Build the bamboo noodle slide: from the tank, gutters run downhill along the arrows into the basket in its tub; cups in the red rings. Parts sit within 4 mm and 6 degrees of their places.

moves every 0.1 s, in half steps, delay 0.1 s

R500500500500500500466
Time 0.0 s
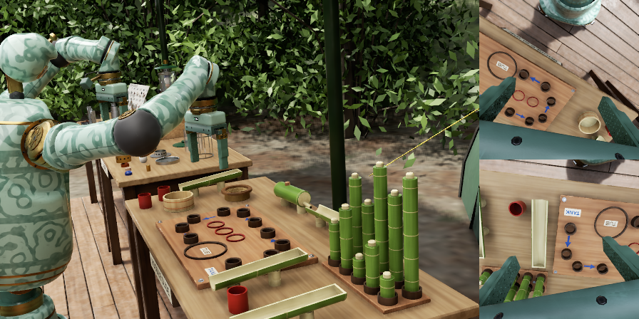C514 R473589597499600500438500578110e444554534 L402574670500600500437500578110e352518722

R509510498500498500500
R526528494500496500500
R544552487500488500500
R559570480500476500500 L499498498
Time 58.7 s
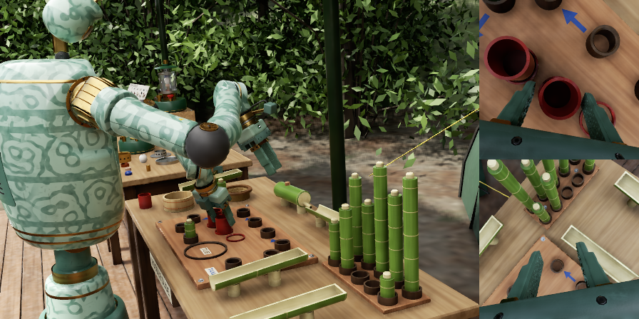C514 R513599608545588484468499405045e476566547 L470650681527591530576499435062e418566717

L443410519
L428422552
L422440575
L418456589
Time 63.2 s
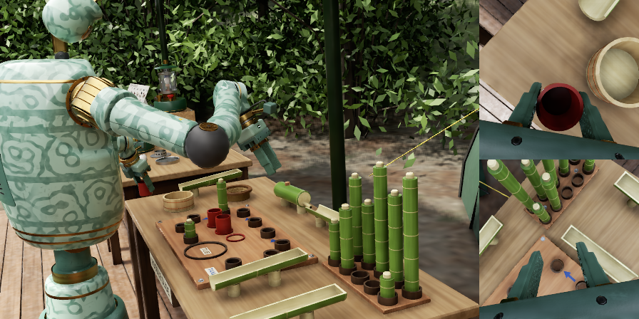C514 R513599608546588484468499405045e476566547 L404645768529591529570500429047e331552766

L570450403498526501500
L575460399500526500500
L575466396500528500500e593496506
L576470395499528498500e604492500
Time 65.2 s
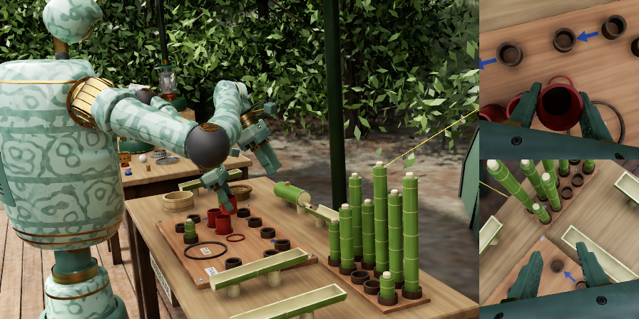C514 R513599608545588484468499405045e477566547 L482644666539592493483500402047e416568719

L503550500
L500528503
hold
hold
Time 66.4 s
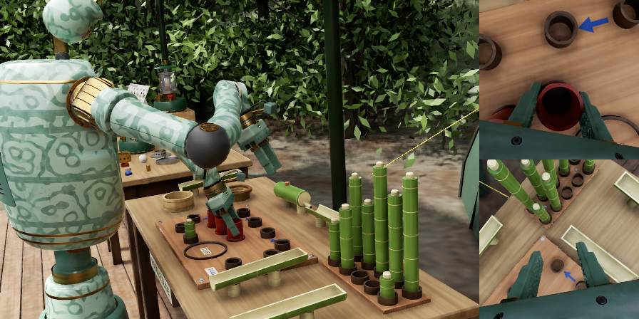C514 R513599608545588484468499405045e477566547 L484659665540591492481499402047e415576714

L500506500
hold
hold
L498504501500500500515
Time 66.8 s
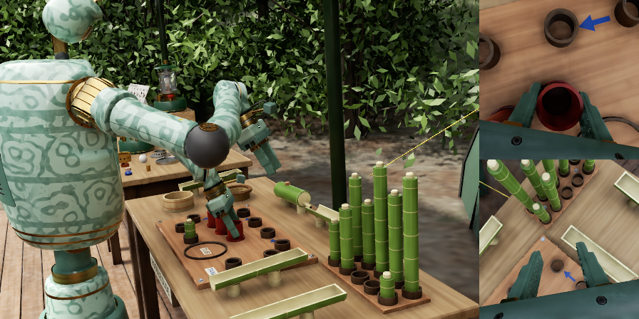C514 R513599608546588484468499405045e477566547 L484660665540591492481499402048e415577714

hold
L500500500
hold
L494486499
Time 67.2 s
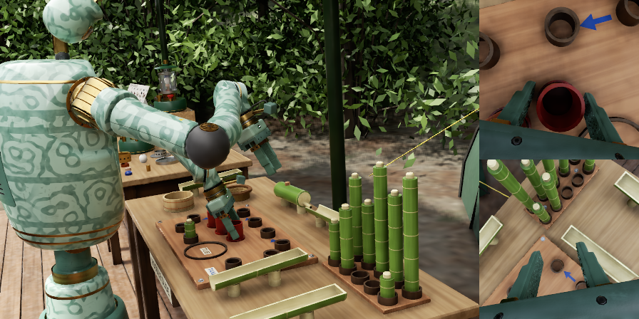C514 R513599608545588484468499405045e477566547 L484660665540591492481500402062e414577713

L484464503
L474440509
L460422518e496440558
L448420538501494502476e486436571
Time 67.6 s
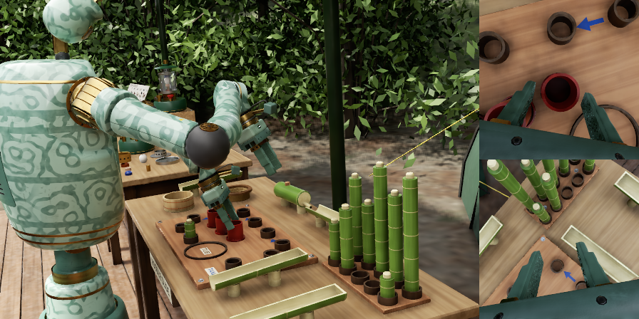C514 R513599608545588484468499405045e476566547 L477646668540591492482500402062e414569722

L437428565501486502500e469442585
L433444585498478501500
L430458597500470503500
L429470603500466503500
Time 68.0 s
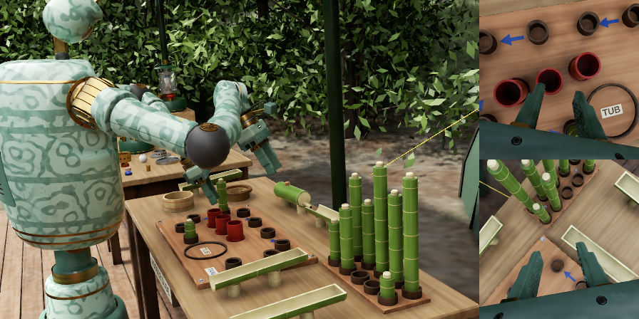C514 R513599608546588484468499405045e477566547 L464636684541591498497499400038e405558741

L428476604500466503500
L428480607500466503500
L428482607501464502500
L426484608501464502500
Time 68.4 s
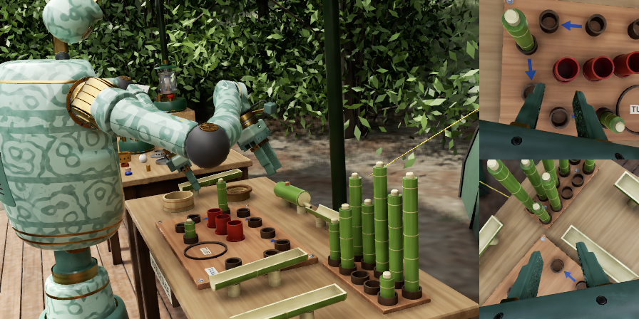C514 R513599608545588484468499405045e476566547 L449631706539592508522499403038e388553756

L426486608500466503500
L428488607500466503500
L428492607501466504500
L430498610500464503500
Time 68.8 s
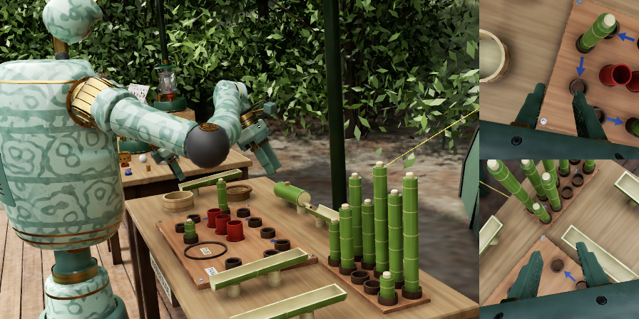C514 R513599608545588484468499405045e476566547 L434628729535592517546499411038e366549765

L430504610501464502500
L432512609501466502500
L436522611500466503500
L448536603500470503500
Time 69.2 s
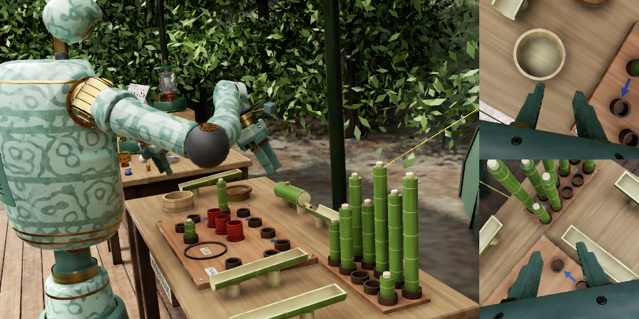C514 R513599608546588484468499405045e476566547 L420631753528593525567499426038e345549768

L463550593501476502500e467506498
L478556573503486500500
L493554548500494500500
L502538524500498500500
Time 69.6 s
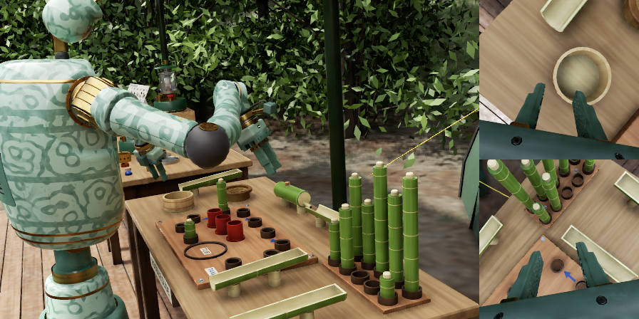C514 R513599608545588484468499405045e476566547 L414643769524593528576500435038e341552767

hold
L500502500
hold
hold
L505518506
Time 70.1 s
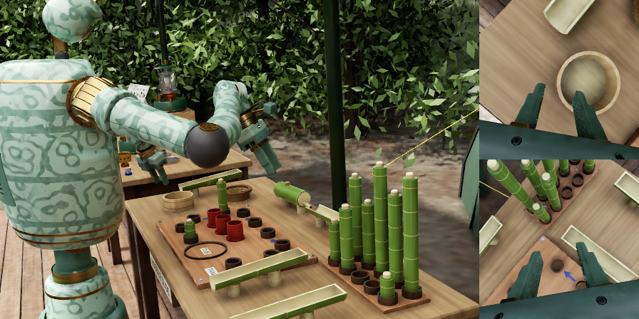C514 R513599608546588484468499405045e476566547 L415645771524593528576500435038e342553767

L509536514
L511548517
L513552518
L513546515
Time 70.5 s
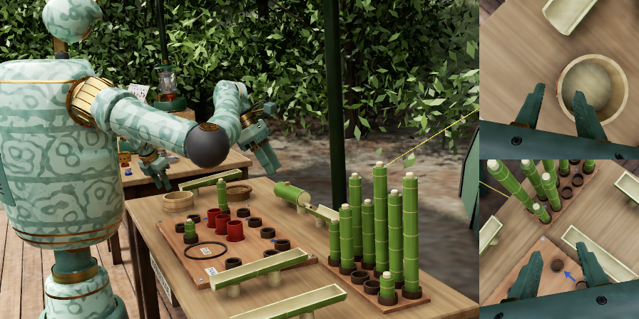C514 R513599608546588484468499405045e476566547 L417654774524593528576500435038e348558767

L510538512
L508528509
L505520506502500499462
L503510503
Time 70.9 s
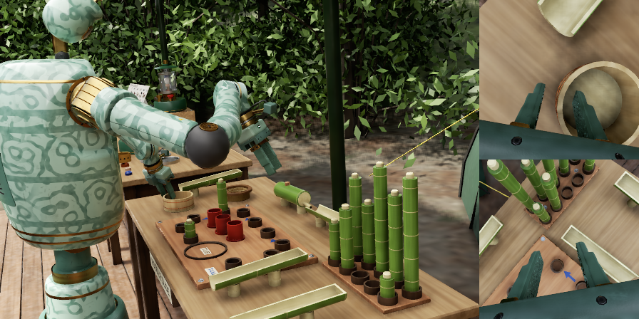C514 R513599608546588484468499405045e476566547 L419662776524593529576500435032e352562766

hold
hold
L499496498
L499480498
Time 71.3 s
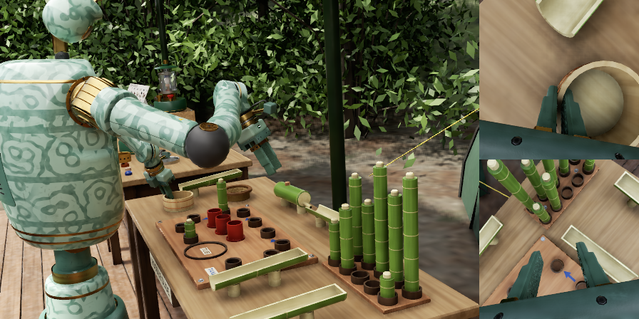C514 R513599608545588484468499405045e476566547 L419662776524593529576500435007e353562766

L500462497
L504442486
L510430474498504501500
L521424447498510501500e497462505
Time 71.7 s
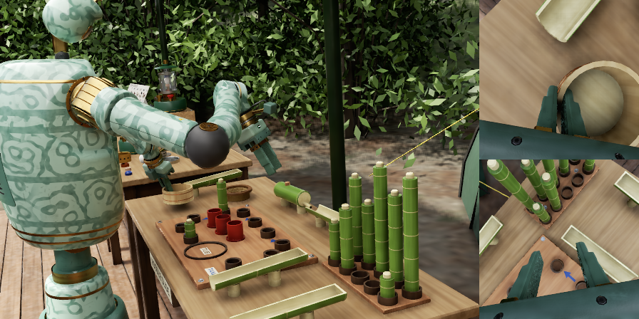C514 R513599608546588484468499405045e476566547 L420651774525593528575500434007e349556767

L532428419500518500500e511468504
L539438397500524500500e530478501
L544450388500528500500e546484499
L548460385500530500500
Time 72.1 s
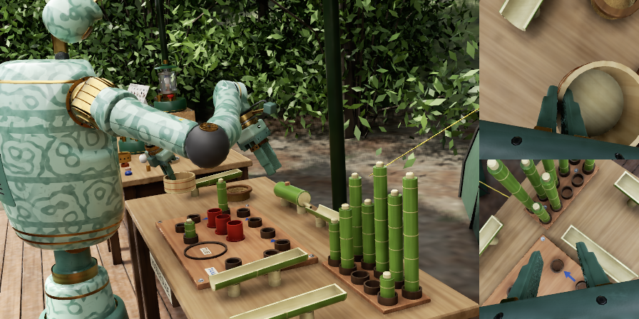C514 R513599608546588484468499405045e477566547 L428637753529593524563501422007e355551767

L548464382497530500500
L550468378497530500500
L551472383500530500500
L552476378500532500500
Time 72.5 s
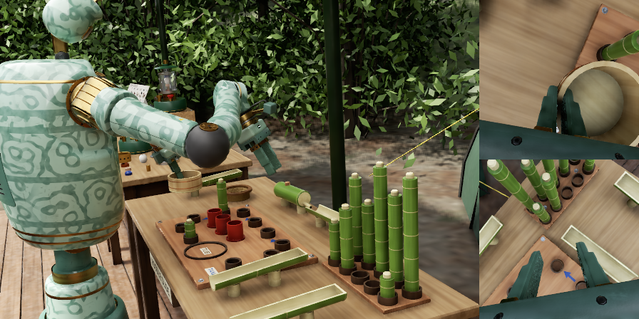C514 R513599608546588484468499405045e477566547 L439630728533593517544501410007e372549764

L551478377499530498500
L549482381499530498500
L548488377497530500500
L547494375498530501500
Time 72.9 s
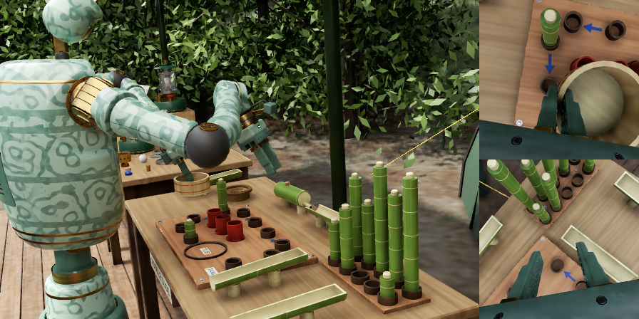C514 R513599608546588484468499405045e477566547 L450627701536593509522500403007e393549753

L543498376500530500500
L540506376499530498500
L537520378499530498500
L533544389499530498500
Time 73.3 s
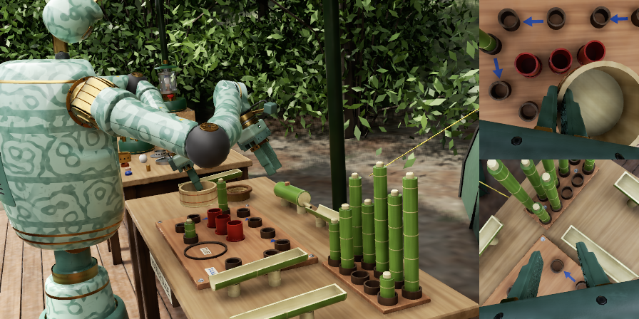C514 R513599608546588484468499405045e477566547 L459629674537593501500501400007e410553736

L527564405499528498500
L519578432499522498500
L509580464499516498500
L503568485
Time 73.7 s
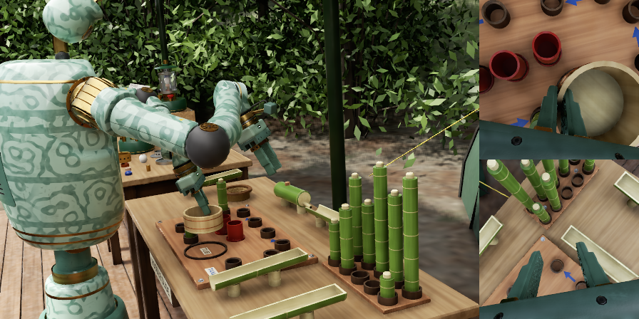C514 R513599608545588484468499405045e477566547 L464646658537593494482500402007e415566722

L500550497
L500528503
L500510503500502500500
hold
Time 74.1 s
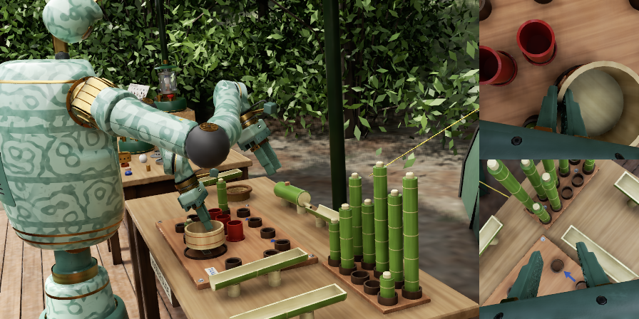C514 R513599608546588484468499405045e476566547 L464651658537593493481500402007e414571721

hold
L498498501
hold
L498504501
L497514500499500498500
L497522497500500497500
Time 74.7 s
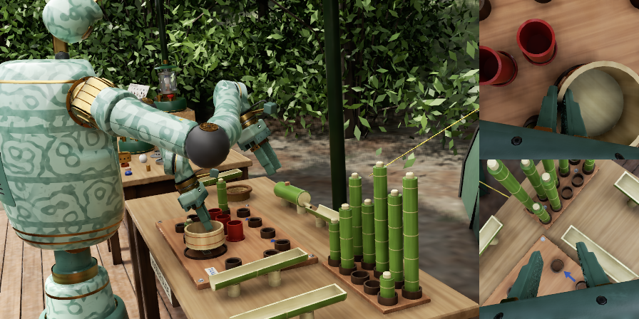C514 R513599608545588484468499405045e476566547 L464652658537593493481500402007e414572721

L499522498
L500518500
L500516500
L499510498
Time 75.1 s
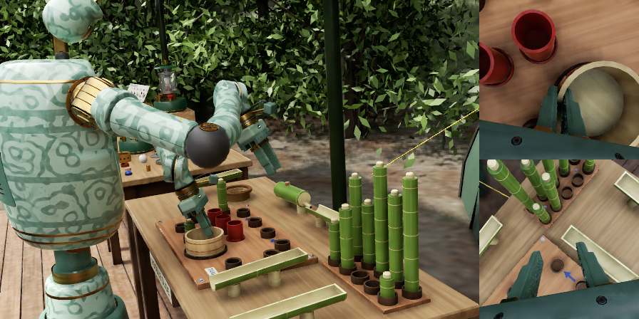C514 R513599608545588484468499405045e476566547 L464657658538592494481501402007e413575719

hold
hold
L498502501502500499521
hold
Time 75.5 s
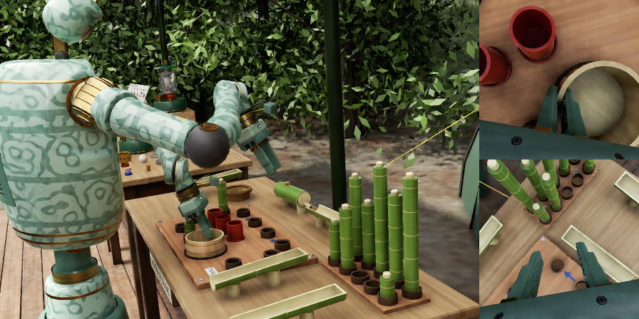C514 R513599608546588484468499405045e476566547 L464658658537592493481500402013e413575719

hold
hold
R506506492 L494486499
R516522476 L486464502
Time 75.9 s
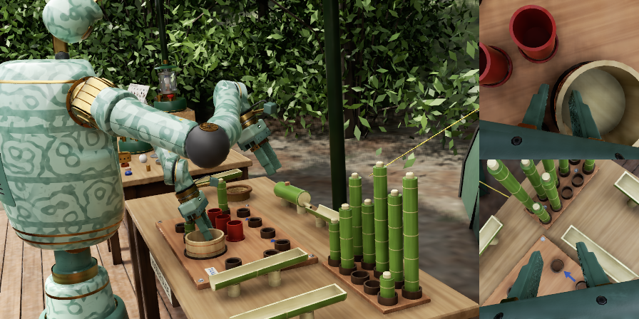C514 R514600607545588484468499405045e476566547 L463656658538592494481501402028e413575720

R526538460500500497500 L476440509500496500500
R539552447499500493500 L465420521500492500500
R548562436498498488500 L458416543499480498500
R554568427496498485500 L452424571499464498500
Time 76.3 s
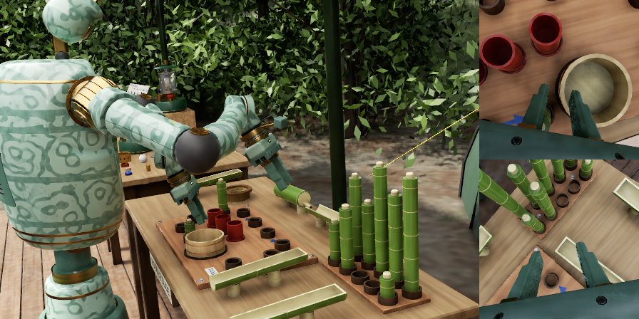C514 R524613594550585484469500405045e469566538 L455640665539592497492500400028e412565729

R554570424494498484500 L450438593499452498500
R555572423494498484500 L452448608500446497500
R557570424497498484500 L454456611502444499500
R557570424497498484500 L454460614502444499500
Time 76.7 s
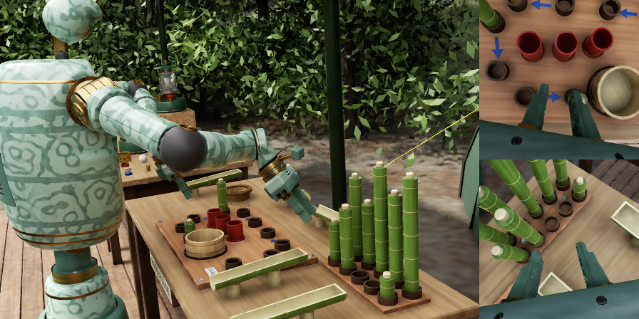C514 R535626580559579482470500404045e464563532 L446630684540591510526500404028e403555744

R555572423496498485500 L454460616503444497500
R554570424496498485500 L454460616503446497500
R556568427496498485500 L452460618503444497500
R558562436498498488500 L451460616503444497500
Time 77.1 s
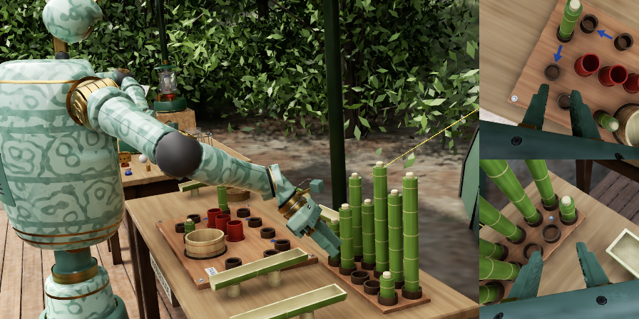C514 R547641563567572480472499404045e463568532 L436621709534590527562499422028e388546756

R557550453499498493500 L451460616504444499500
R551538471499500496500 L451460616503442500500
R535522486 L448462613503444500500
R515508496 L445462616504444499500
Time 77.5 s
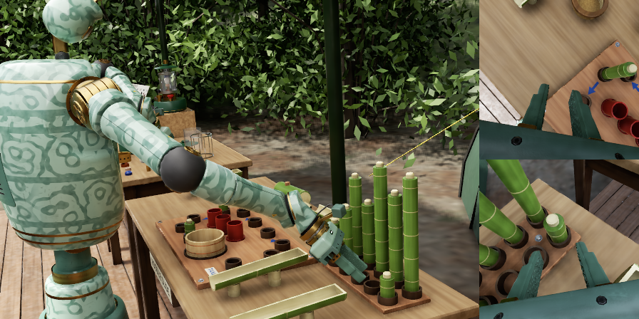C514 R558650556569569480473499404045e464576538 L425612734521589540589500454028e370537764

L444462611504446499500
L441460611503448500500
L442462605503462500500
L446464597503478500500
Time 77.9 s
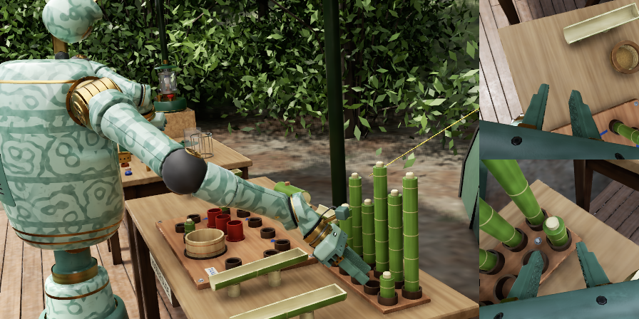C514 R558650556569569480473500404045e464576538 L412603760506588547599499488028e350534767

L453470584
R500500500 L461476566
L478486542
L490494519
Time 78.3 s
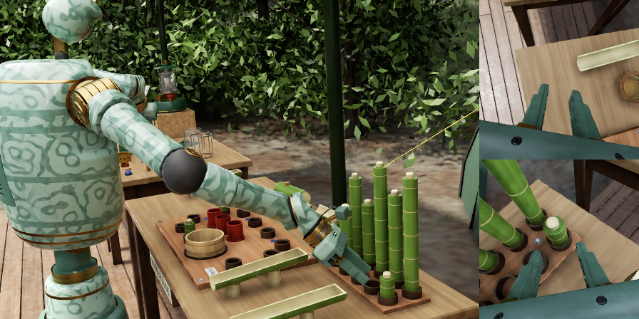C514 R558650556569569480473500404045e464576538 L406599772505588547600499491028e335536766

hold
hold
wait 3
R502498499
hold
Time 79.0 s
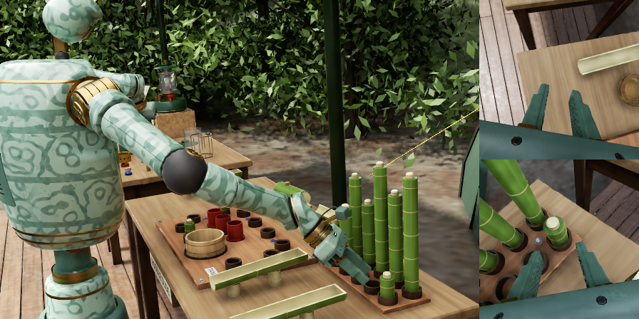C514 R559650556569569480473500404045e464576538 L405599772505588548600500491028e334537766

hold
hold
R522510495
R544520490
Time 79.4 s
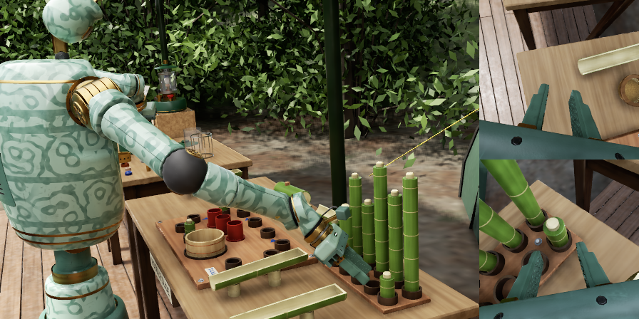C514 R560651555569569480473500404045e465578540 L405599772505588548600500491028e334536766

R552526488
R548524486
R538518489
R528512493499500498460
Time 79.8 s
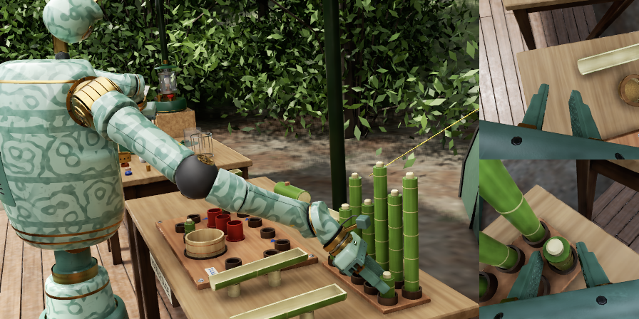C514 R571656552569569480473500404045e470583551 L405599772505588548600500491028e334537766

R515506496499500498460
R504502499500500500469
hold
R499500498
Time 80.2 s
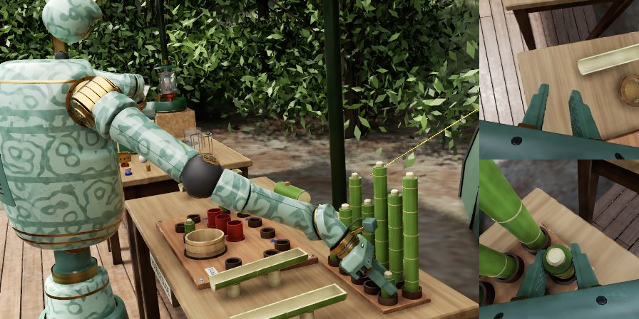C514 R573657552569569480473499404030e472584554 L405599772505588548600500491028e334536766

R499484498
R497464500
R492440506
R483426517500498500500
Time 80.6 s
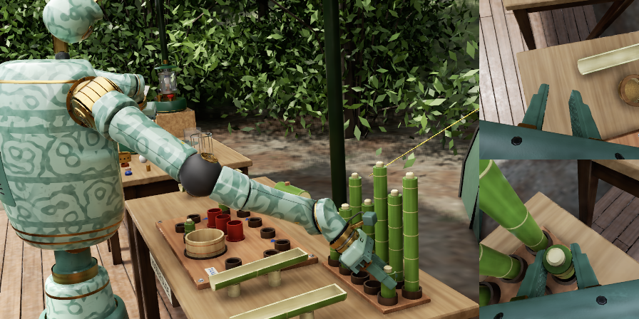C514 R572647553570569480473499404030e471580548 L405599772505588548600500491028e334537766

R462424539500492500500
R439428561500486500500
R425440578500476500500
R415452592500466500500
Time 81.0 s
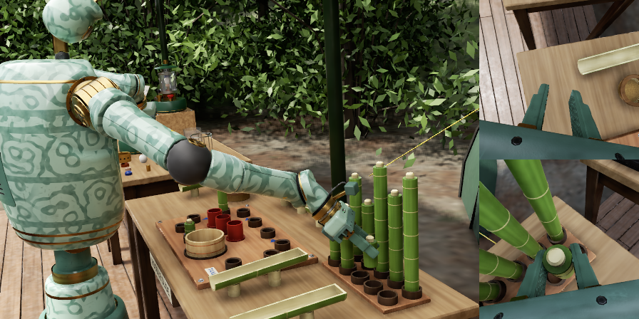C514 R560635565572569487483499401030e466568535 L405599772505588548600500491028e334536766

R413466598501460502500
R413474601501458502500
R412480604501458502500
R409484607500456500500
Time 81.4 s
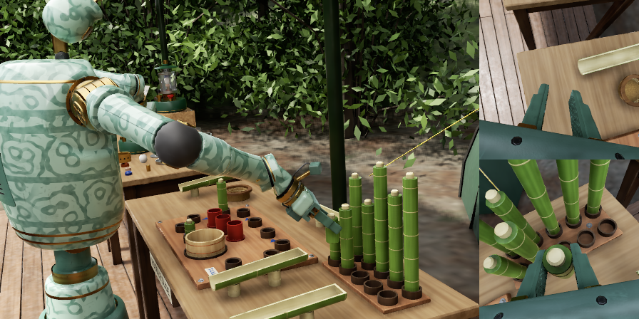C514 R541629586572569509513499401030e463559530 L405599772505588548600500491028e334536766

R411486605500458500500
R412488607501458502500
R412490610501456502500
R410492608500456500500
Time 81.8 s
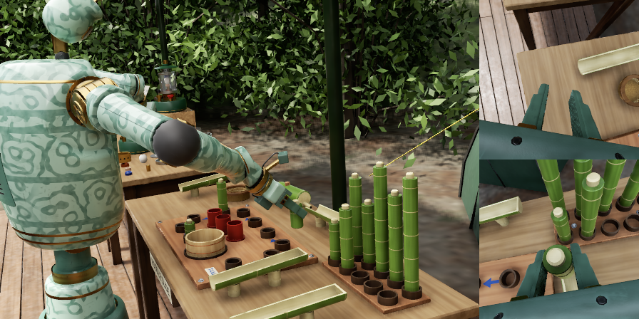C514 R522626609565570530543499410030e463561530 L405599772505588548600500491028e334536766

R409492609502456499500
R410494608502456499500
R412496607501458502500
R409496607501458502500
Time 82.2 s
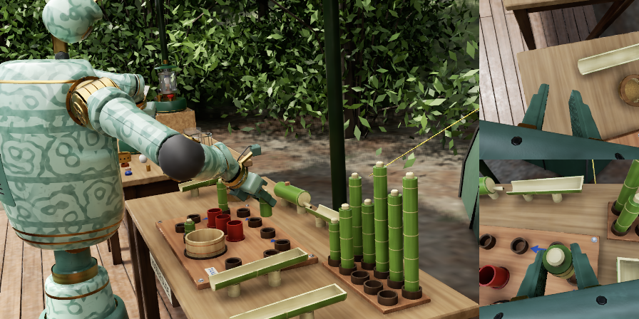C514 R503625632552569549569499428030e465571536 L405599772505588548600500491028e334536766

R408498605500456500500
R405500602500456500500
R404502601501458502500
R404504601501458502500
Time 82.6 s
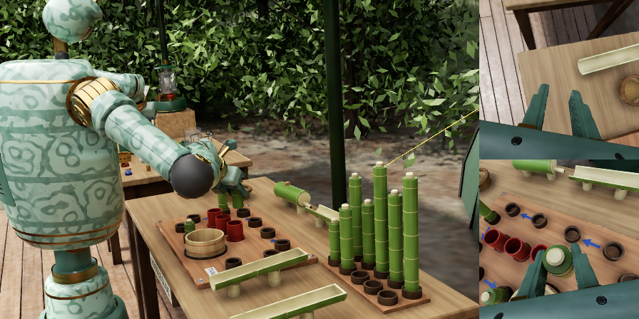C514 R480626658531570565590500457030e468584548 L405599772505588548600500491028e334536766

R406506596500458500500
R400508596500458500500
R402512592500458500500
R401520590501460502500e499538589
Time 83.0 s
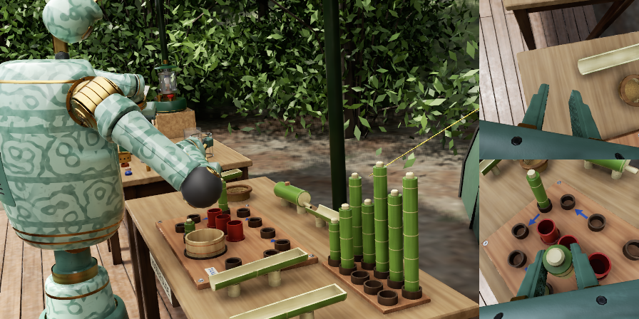C514 R459628679510570571599499487030e470594567 L405599772505588548600500491028e334536766

R406532584501464502500e488540586
R413544577500470500500e480538582
R431558560500480500500e473534564
R454564541501490502500e469530541
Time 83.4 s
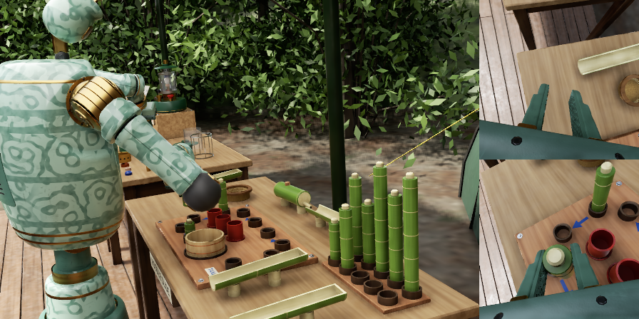C514 R443637693496570572600499506030e466602585 L405599772505588548600500491028e334536766

R474560522e473526520
R491550508e480518507
R500528500
R500510497
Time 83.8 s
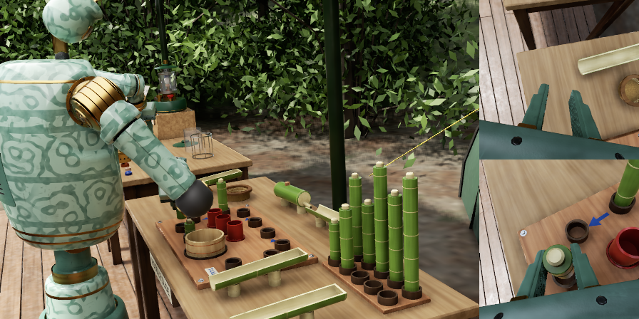C514 R439647696495569572600500508030e462606587 L405599772505588548600500491028e334537766

hold
R502500499
R502502499
R499510496499500498500
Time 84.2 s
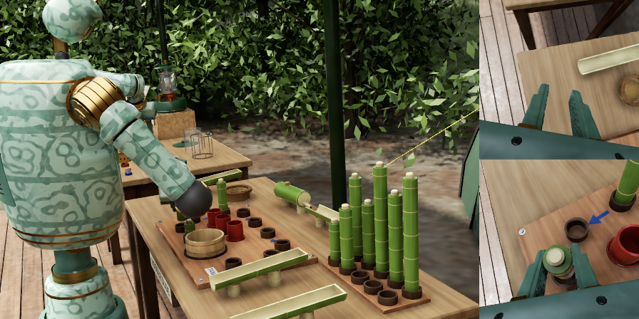C514 R439648696495569572600500507030e462606587 L405599772505588548600500491028e334537766

R496518493
R496524495
R499528498
R500524500
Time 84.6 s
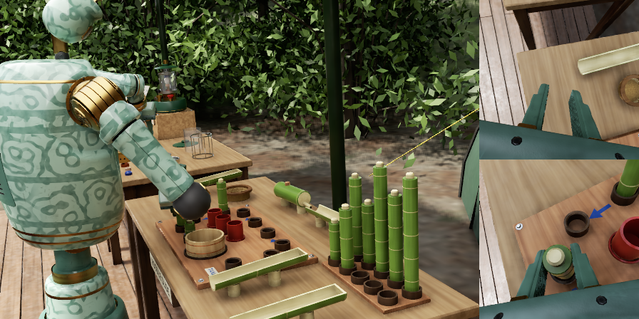C514 R439653695495570572600499508030e460607587 L405599772505588548600500491028e334537766

R500522500
R500518500
R500512500
R500506500
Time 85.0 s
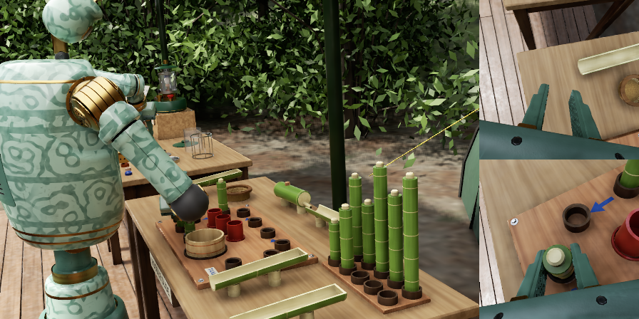C514 R439656695495569572600500508030e459608587 L405599772505588548600500491028e334536766

hold
hold
R500506500499500498515
hold
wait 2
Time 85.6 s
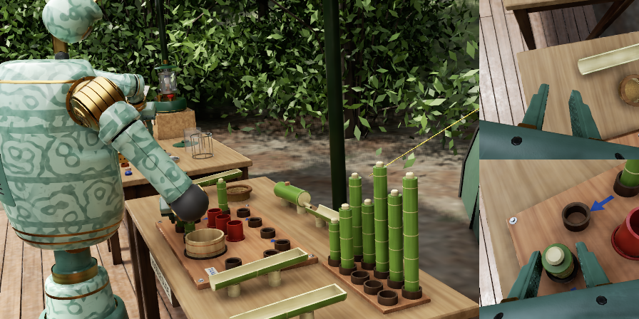C514 R439657695495570571600499508045e459608587 L405599772505588548600500491028e334537766

R501492486
R503482466
R508466447
R516450429e518474428
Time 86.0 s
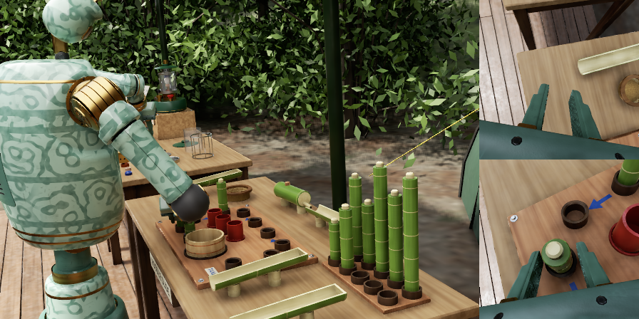C514 R440655690495570571600499507045e461606580 L405599772505588548600500491028e334537766

R530438420500506500500e518466418
R543430420500518500500
R558432420501528502500
R574444417501536502500
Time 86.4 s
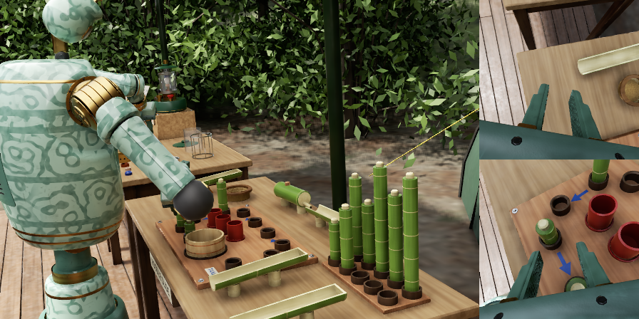C514 R447641673502570571600499498045e465598562 L405599772505588548600500491028e334536766

R585458414500540500500
R590474415500540500500
R596482415502542499500
R597490414502542499500
